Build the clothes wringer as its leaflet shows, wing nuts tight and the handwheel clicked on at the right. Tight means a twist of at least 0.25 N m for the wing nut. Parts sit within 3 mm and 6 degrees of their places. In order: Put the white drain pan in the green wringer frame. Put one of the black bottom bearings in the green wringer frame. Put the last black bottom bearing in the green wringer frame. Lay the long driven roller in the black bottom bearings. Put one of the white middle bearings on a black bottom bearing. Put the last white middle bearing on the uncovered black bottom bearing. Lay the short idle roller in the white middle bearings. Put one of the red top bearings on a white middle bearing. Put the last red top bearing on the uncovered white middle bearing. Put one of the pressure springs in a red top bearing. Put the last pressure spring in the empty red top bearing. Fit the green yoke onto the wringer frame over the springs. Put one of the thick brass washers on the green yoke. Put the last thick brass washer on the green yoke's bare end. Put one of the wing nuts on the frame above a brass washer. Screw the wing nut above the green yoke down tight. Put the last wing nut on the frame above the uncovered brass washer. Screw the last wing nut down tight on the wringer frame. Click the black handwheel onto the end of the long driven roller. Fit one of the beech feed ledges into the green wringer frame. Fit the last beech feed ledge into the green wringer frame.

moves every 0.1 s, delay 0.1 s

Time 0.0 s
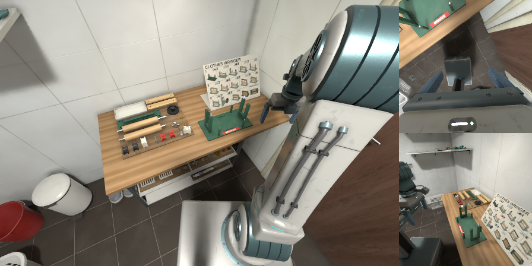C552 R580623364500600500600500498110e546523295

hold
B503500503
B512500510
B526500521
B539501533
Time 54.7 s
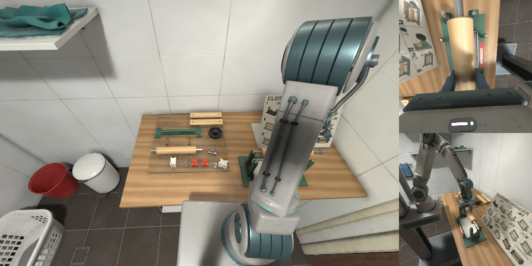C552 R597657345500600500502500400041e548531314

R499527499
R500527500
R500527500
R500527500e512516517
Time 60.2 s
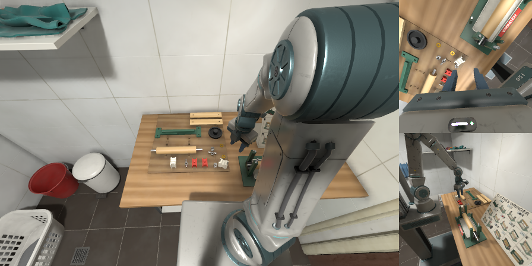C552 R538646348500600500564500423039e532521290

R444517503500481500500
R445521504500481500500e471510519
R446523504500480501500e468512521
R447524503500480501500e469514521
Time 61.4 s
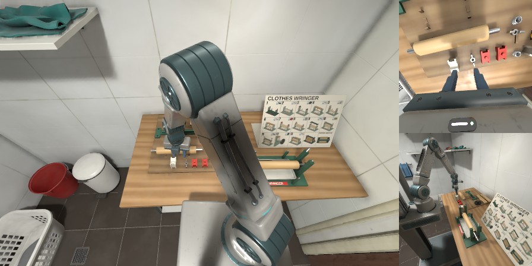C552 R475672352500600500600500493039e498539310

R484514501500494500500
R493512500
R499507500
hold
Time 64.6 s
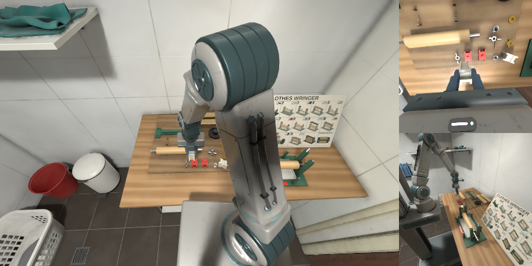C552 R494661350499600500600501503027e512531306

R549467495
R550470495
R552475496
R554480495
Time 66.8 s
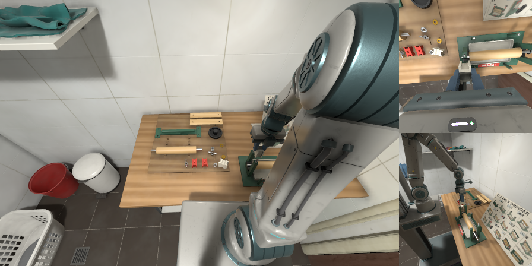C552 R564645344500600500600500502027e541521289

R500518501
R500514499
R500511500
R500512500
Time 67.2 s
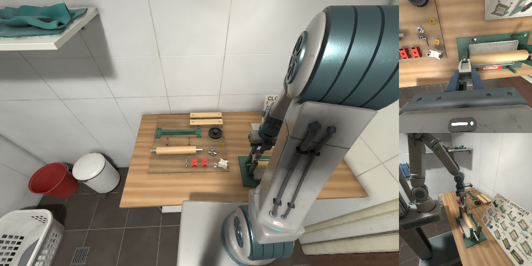C552 R564652345500600501600500502027e541523296

R500516500e498506518
R500522500e499509523
R500526500
R500528500
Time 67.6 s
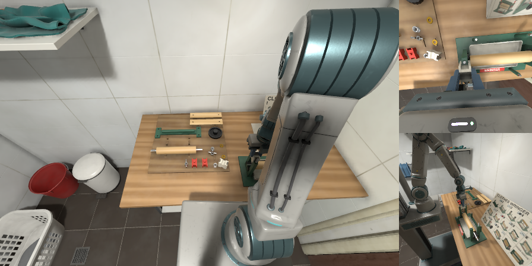C552 R564659345500600501600500502027e541525303

R500527500
R500524500
R500519500
R500513500
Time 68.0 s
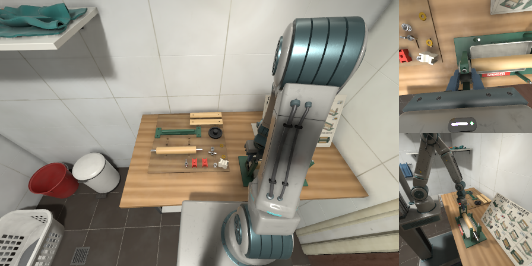C552 R564669345500600500600500502027e544530313

R500508500
R500504500
hold
hold
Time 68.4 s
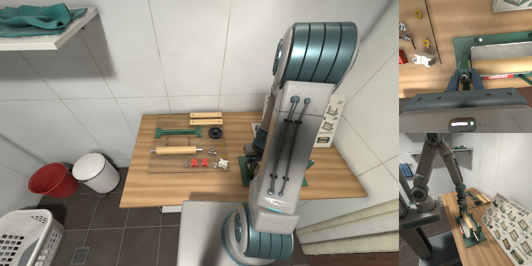C552 R564673345500600501600500502027e546533317

R500501500500500500510
R500501500500500500509
hold
hold
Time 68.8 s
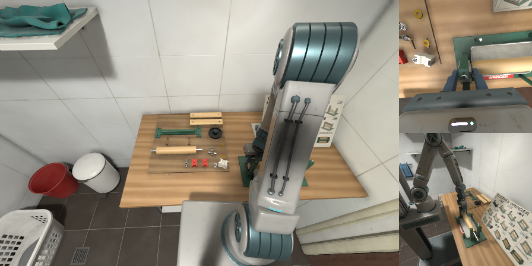C552 R564673345500600501600500502036e546533317

hold
hold
R500488500
R500476500
R500460500
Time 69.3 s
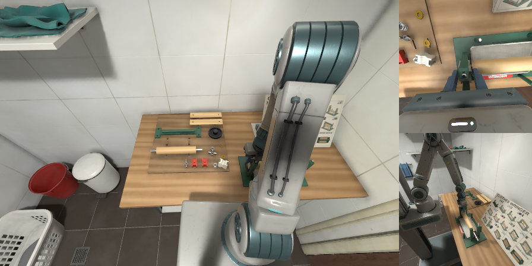C552 R564671344500600501600500502036e545532316

R499451500500501500500
R498448501500503500500
R495454500500506500504
R490471502499512500500
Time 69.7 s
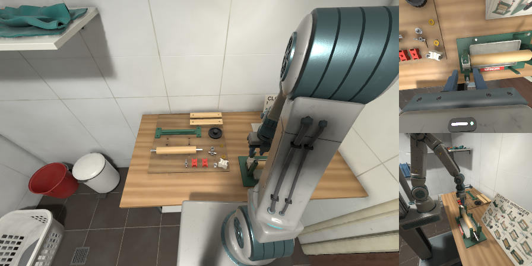C552 R563652345500600501600500500037e540524299

R485486504499518501500
R481496505499521501500
R481497504500521500500
R482497503500520500500
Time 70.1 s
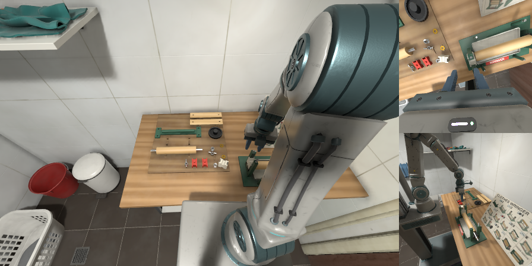C552 R557646346500600501597500476040e538521291

R483498503500520500500
R484500504500520501500
R485502504500521501500
R486505503500521500500
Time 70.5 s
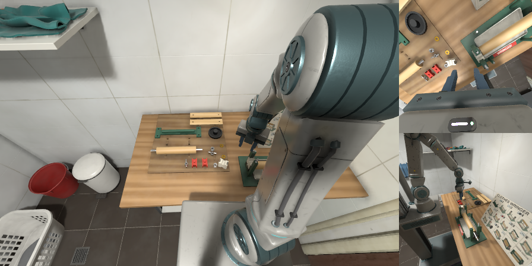C552 R550646348500600501587500450040e536521290

R487508503500520500500
R489512502500520500500
R491514502500521501500
R491516502500521501500
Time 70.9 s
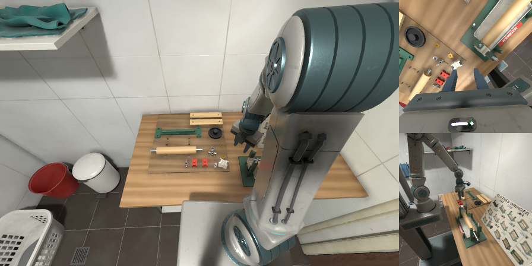C552 R546649349500600500569500427040e533522293

R491516502500520500500
R491517502500520500500
R492517502500520500500e485508517
R492517502500520500500
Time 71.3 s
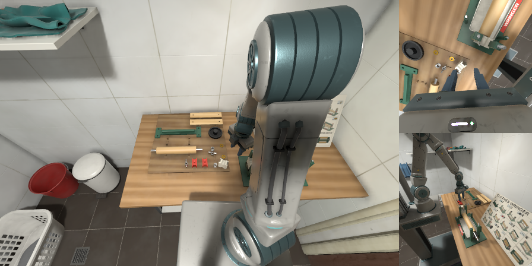C552 R542656350500600500545500411040e529525300

R492516502500520500500
R492516502500521501500
R492516502500521501500
R491517502500520500500
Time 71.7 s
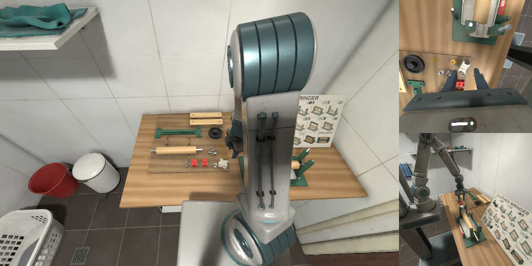C552 R539663350500600500518500402040e524528306

R491517502500520500500
R491517501500520500500
R493516502500520500500
R492515502500519500500
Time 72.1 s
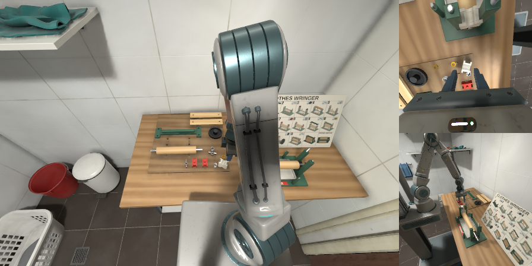C552 R535670351500600500490500401040e519532313

R493514502501518500500
R494514501501515500500
R495513500500512500500
R497512501500507500500
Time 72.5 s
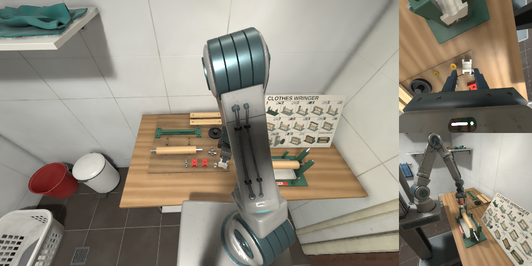C552 R533675352501600500467500406040e516536318

R498511500500503501500
hold
R501502500
R500500500500500500500
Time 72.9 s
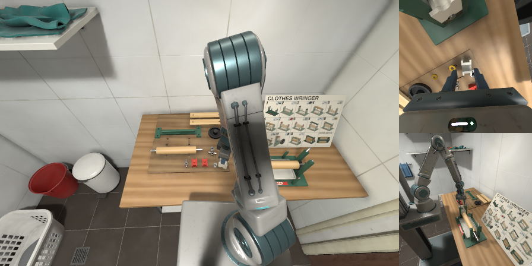C552 R532679352500600500463500407040e516539322

hold
hold
hold
R500507498
R500514497
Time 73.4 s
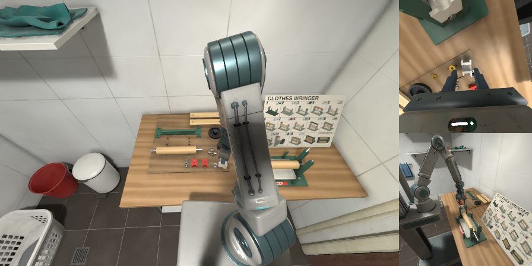C552 R532679352500600500463500407040e516539322

R500518497
R500517499
R500514499500500499500
R500510500
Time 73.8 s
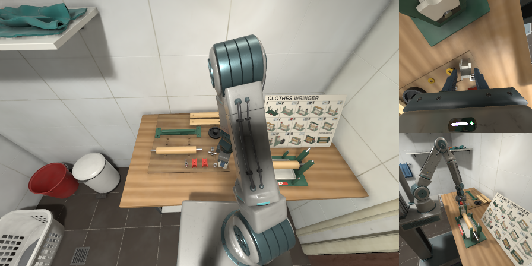C552 R532685351500600500463500407040e519542327

hold
R500502500
hold
R500500500500500500460
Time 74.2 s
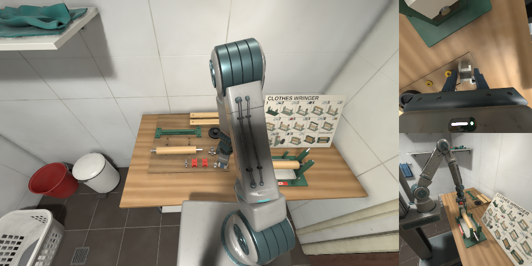C552 R532688351501600500463500407040e520544330

hold
hold
hold
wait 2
R500488499
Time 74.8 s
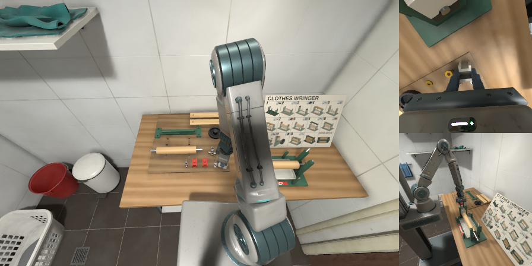C552 R532688351501600500463500407027e520544330

R502476501
R509464507500505501500
R519459514500510500500
R527455521499514500500
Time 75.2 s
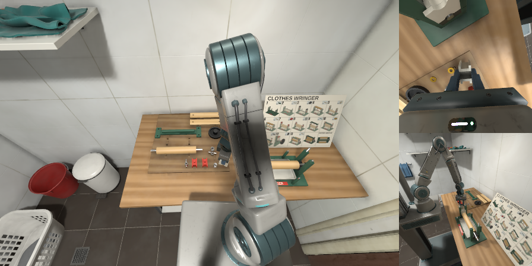C552 R533680352500600500461500408027e517539323

R530455523499515500500
R532455525500516500500
R533456525500516499500
R534456524500516499500
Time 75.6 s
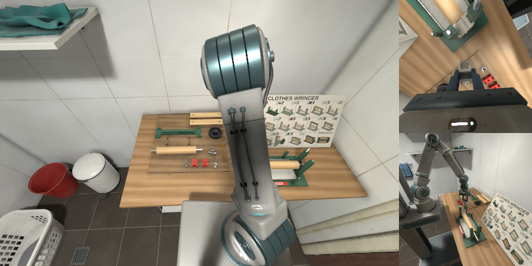C552 R545662360500600499443499418027e516534314

R536458521500516500500
R542463515500518500500
R548468507500519500500
R553478497500519500500
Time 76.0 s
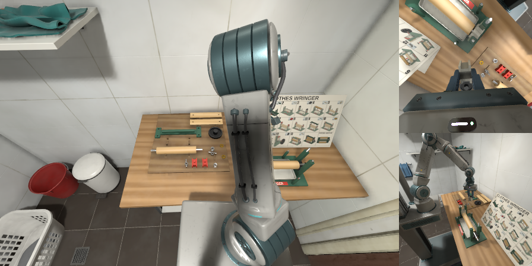C552 R559645369500600500426500433027e519532312

R555486489500518500500
R556495482500517500500
R555499478500516500500
R555501475500516499500
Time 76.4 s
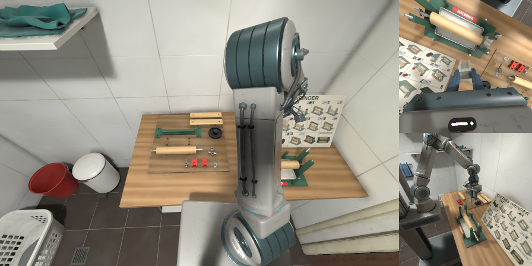C552 R581638365500600499411499454027e526532315

R556501475500516499500
R555502475500516500500
R554502476500516500500e527512518
R552502476500515500500
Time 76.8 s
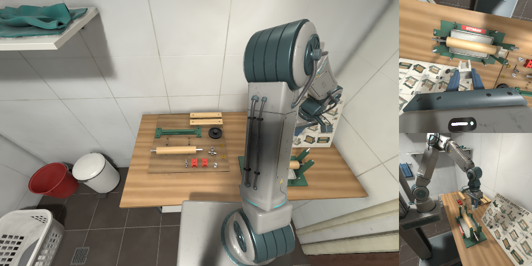C552 R603639356500600500403500475027e536535321

R549502478500514499500
R540504482500511499500
R530506487500509499500
R516509493500505500500
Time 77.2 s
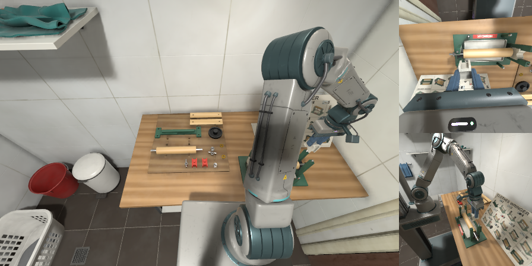C552 R622640347500600500400500494027e547539327

R507510497
R501508499
hold
hold
